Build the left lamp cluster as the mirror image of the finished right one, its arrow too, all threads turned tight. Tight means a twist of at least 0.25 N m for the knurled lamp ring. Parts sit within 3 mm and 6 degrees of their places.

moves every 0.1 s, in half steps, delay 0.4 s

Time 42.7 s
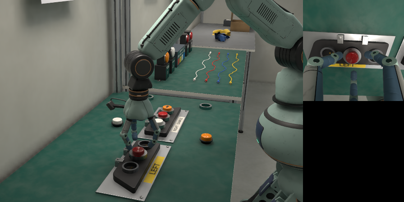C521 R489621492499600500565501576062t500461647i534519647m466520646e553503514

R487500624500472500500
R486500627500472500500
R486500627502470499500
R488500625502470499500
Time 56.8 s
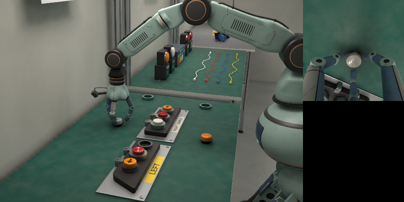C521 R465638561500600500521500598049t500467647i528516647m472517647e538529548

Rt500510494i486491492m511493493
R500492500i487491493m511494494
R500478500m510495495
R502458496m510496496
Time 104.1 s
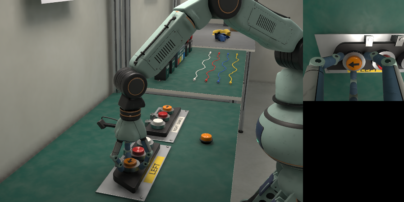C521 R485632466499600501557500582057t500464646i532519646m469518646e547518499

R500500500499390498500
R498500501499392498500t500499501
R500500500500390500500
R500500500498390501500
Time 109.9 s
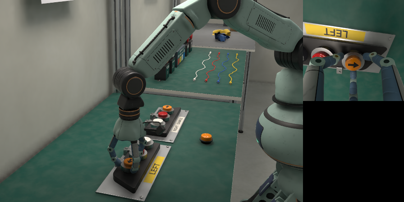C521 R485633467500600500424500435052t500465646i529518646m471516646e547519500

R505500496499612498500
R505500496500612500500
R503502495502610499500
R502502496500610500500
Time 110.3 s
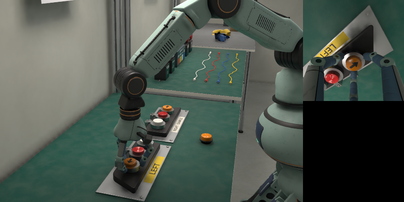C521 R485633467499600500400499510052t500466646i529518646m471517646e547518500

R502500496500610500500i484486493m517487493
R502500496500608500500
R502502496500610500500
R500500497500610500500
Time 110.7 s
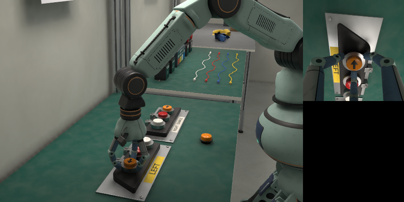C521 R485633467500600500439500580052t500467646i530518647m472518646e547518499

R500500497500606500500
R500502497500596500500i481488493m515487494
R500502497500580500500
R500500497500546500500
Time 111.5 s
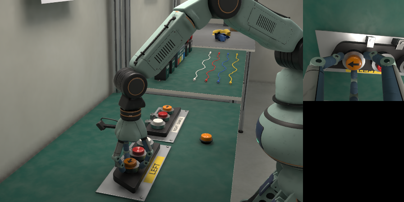C521 R485634466500600500574500567052t500466646i531517647m473517646e547519499

Rt500504499i495497499m504497499
R500498500500494500500t500499500i501500500m499501500
R502494499500470500500t500497500i503502500m497502500
R502490499500440500500t500496500i504502500m497502500
R500490500499414498500
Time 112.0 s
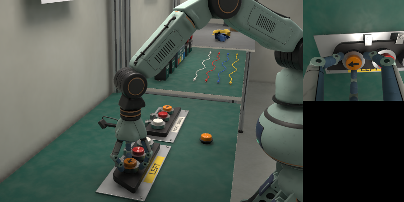C521 R485633467500600500574500567052t500465647i531517647m473517646e547519499

R500494500500400497500t500499500i501500500m496502500
R500498500500394500500m496501500
R500500500500394500500i499500500
R500500500499394498500
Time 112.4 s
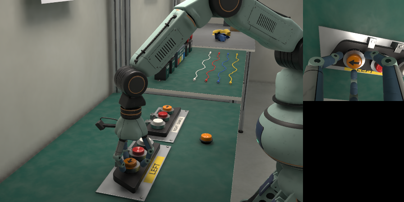C521 R486632466500600500533500594061t500461647i535519647m470519647e547517499

R500500500499392498500t500499500
R498500501500394500500
R500500500500396500500
R500500500500396500500
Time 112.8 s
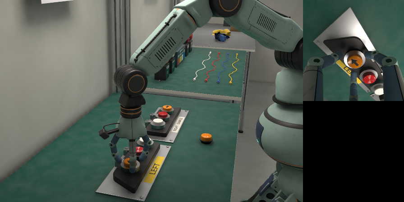C521 R486631466500600500465500594062t500461647i535519647m466520647e547518499

R500500500500394500500
R500500500499392498500
R500500500499394498500
R500500500500392500500
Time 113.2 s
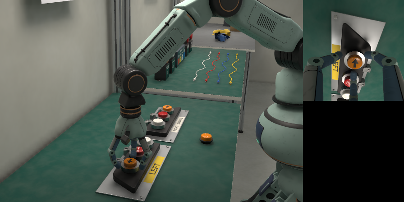C521 R486632466500600501409500541063t500460647i534519647m466520647e547517499

R500502500500396500500
R500506500500406500500
R500510500500424500500
R500514500500456500500
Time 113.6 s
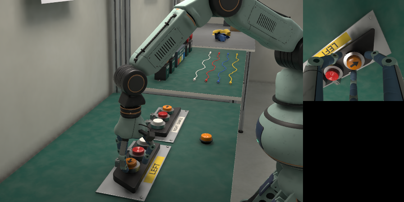C521 R486632466500600500407500463063t500460647i534519647m466520647e547517499

R500514500500484500500
hold
R500502500
hold
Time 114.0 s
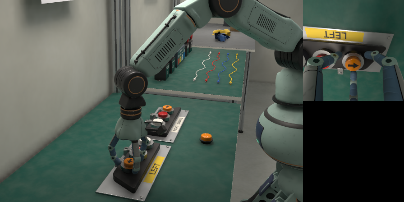C521 R486633466499600500440500420063t500460647i534519647m466520647e547518499

hold
Rt500505500i495498500m504497500
hold
Rt500505500i495497500m500499500
Rt500505500i495497500m499500500
Rt500505499i493496498m508496498
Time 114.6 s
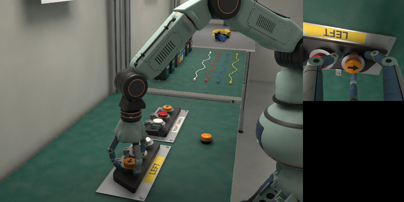C521 R486635466499600500441500419063t500460647i534519647m466520647e547519499

Rt500516495i481489492m523487492
R500500500t500525489i470482483m535480483
Rt500528488i468481481m536479481
R500498500500512500500t500527488
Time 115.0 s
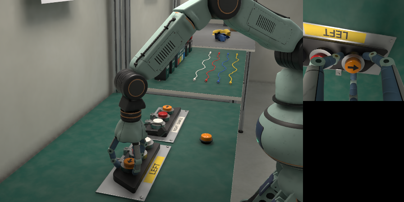C521 R486634466499600500441500420055t500466647i528517647m466519647e547519499

R500498500500536500500
R500498500500556500500t500526489i467483482
R500498500500570500500
R500498500500578500500
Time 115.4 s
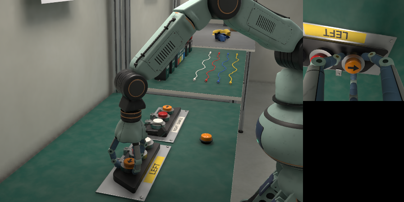C521 R485635467499600500438500422051t500467646i528515646m469519646e547519499

R501498502500580500500
R501498502500574500500i466484481m534478481
R501498502500564500500
R503498500500550500500
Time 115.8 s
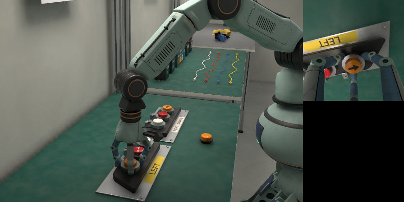C521 R485635466499600500408500461051t500468646i528515646m469519646e546519499

R504498502500536500500
R503498503500528500500
R503498503500524500500i466484481m533476481
R503498503499524498500
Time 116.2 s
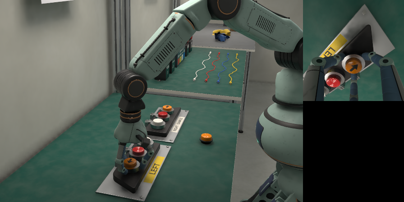C521 R485635466499600500401499511051t500468646i528516646m469520646e546519499

R504498502499524498500
R504498502502524499500i465486481
R504498502502524499500
R504498502500522500500i463488481m530474481
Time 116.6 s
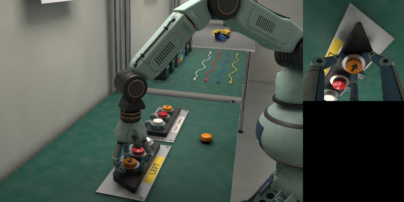C521 R485635466500600500404500529050t500468646i529515646m470520646e546519499

R504498502500516500500
R504498502500510500500
R504498502500508500500
R504498502502508499500
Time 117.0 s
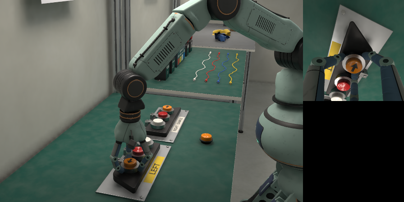C521 R485635466499600500410499544051t500468646i529515646m471520646e546519499

R504498502502510499500
R504498502499512498500i463488480m531473481
R504498502499518498500
R504498502500520500500
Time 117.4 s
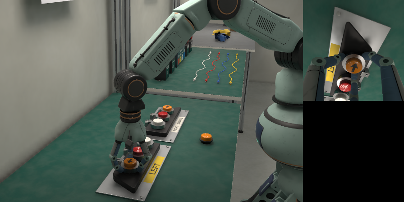C521 R485635466500600501413499549050t500468646i529515646m471520646e546519499

R504498502502516499500i463489481m530473481
R500500500500496500500
hold
Ri462490480
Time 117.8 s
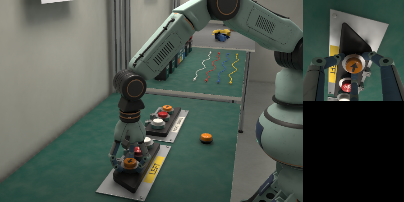C521 R485635466500600500418500557050t500468646i529515646m471520646e546519499

hold
hold
R501498502t500517494i476490490m522483490
Rt500504499i494498499m505495499
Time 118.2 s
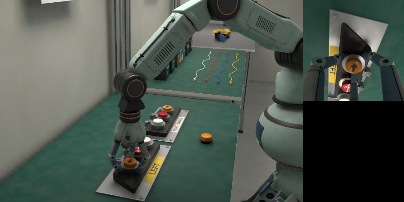C521 R485635466500600500416500555050t500468646i528516646m470520646e546520499

R501496502t500498500i501501500m499501500
Rt500497500i502502500m497501500
R501496502t500493500i506505500m494502500
R500492500t500488500i510507500m489504500
R500484500m488504500
R500472500t500494500i506503500m488503500
R503448500i502501500m490502500
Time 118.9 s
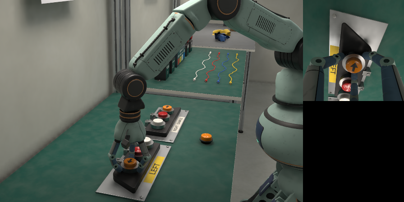C521 R485634466500600500417500555058t500464646i531518646m468521646e546519499

R508424504m499500500
R524406511m504498500
R541402519m506498500
R554416526
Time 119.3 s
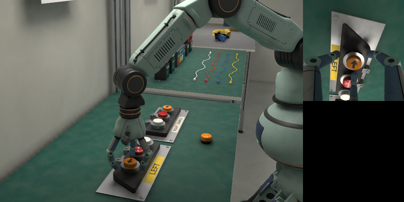C521 R485628466500600500417500556079t500455646i540523646m456525646e548515500

R557440526500500497500
R548464521
R535478515
R518490509
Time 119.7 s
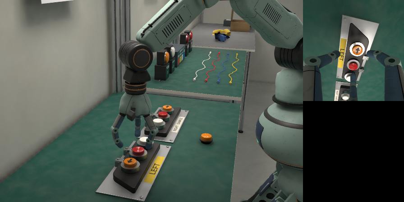C521 R493608470499600500417499556076t500455646i540523646m459523646e558499505

hold
R500502500
hold
hold
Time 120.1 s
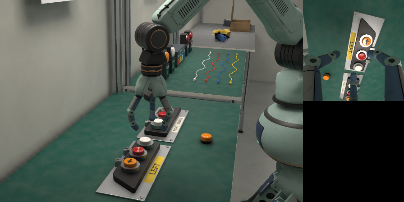C521 R501602474500600500417500556075t500455646i540523646m460523646e565492509

hold
hold
hold
hold
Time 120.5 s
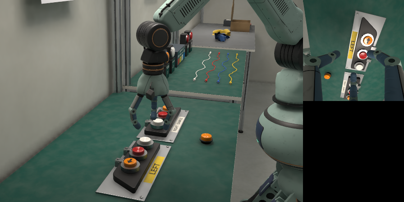C521 R501603474500600500417500556075t500455646i540523646m460523646e564492509

hold
hold
hold
hold
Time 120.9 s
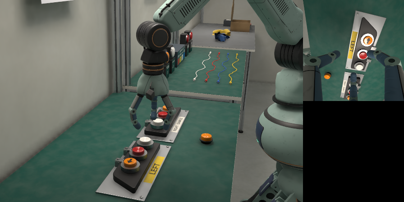C521 R501603474500600500417500556075t500455646i540523646m460523646e564492509

hold
hold
hold
hold
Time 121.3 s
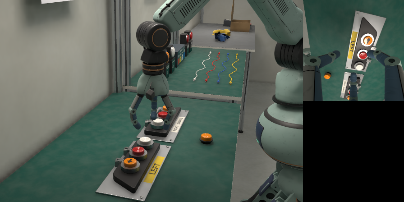C521 R501603474500600500417500556075t500455646i540523646m460523646e564492509

done
